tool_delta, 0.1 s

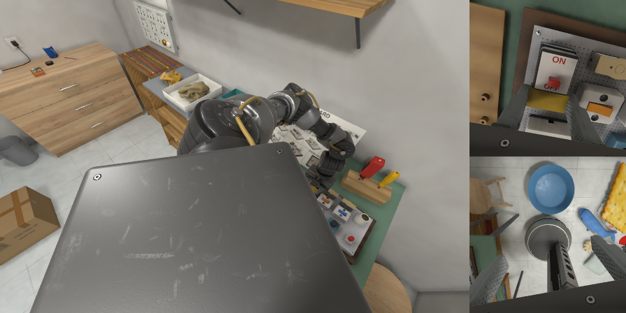R 325 279 -424, 0 100 0, -50 0 -87, 110. L 363 748 396, 0 100 0, 70 0 -72, 47. Base. Head 80 52. Camera 823, 0 79 61, 100 0 0

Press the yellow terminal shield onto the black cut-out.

L500500505500500500490 B500500500
